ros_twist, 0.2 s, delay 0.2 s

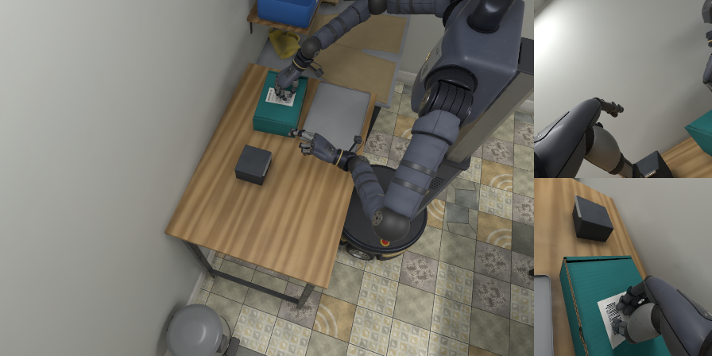R 568 7 99, -3 -3 -100, 65 75 -5, 13, tips 15 33 124, 21 61 126, 4 61 125, -12 61 122, -27 63 109. L 429 260 181, 87 0 -50, -50 -1 -87, 96, tips 15 12 123, 24 -106 124, 6 -106 125, -10 -40 66, -21 -39 60. Base. Camera 258 923 1217, 19 -42 -89, -92 -39 -1

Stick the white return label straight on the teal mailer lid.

right_twist: {linear: {x: -0.013, y: -0.002, z: -0.001}, angular: {x: 0.00, y: 0.00, z: 0.00}}
right_gripper: {position: 0.012}
right_thumb: {thumb_x: 0.000, thumb_y: 0.000, thumb_z: 0.000}
right_index: {index_x: 0.000, index_y: 0.000, index_z: 0.000}
right_middle: {middle_x: 0.000, middle_y: 0.000, middle_z: 0.000}
right_ring: {ring_x: 0.000, ring_y: 0.000, ring_z: 0.000}
right_little: {little_x: 0.000, little_y: 0.000, little_z: 0.000}
left_twist: {linear: {x: 0.000, y: 0.000, z: 0.000}, angular: {x: 0.00, y: 0.00, z: 0.00}}
left_gripper: {position: 0.096}
left_thumb: {thumb_x: 0.000, thumb_y: 0.000, thumb_z: 0.000}
left_index: {index_x: 0.000, index_y: 0.000, index_z: 0.000}
left_middle: {middle_x: 0.000, middle_y: 0.000, middle_z: 0.000}
left_ring: {ring_x: 0.000, ring_y: 0.000, ring_z: 0.000}
left_little: {little_x: 0.000, little_y: 0.000, little_z: 0.000}
cmd_vel: {linear: {x: 0.000, y: 0.000}, angular: {z: 0.00}}
